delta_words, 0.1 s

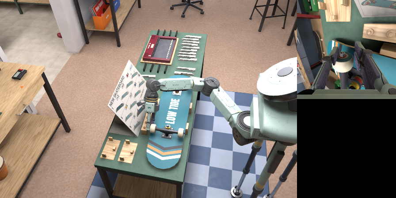R -80 1235 956, -14 81 -58, 19 59 78, 39. Base. Camera 1346, -5 72 69, 100 7 0

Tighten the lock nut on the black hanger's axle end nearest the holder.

R right 0 tipnear 7 tipleft 2
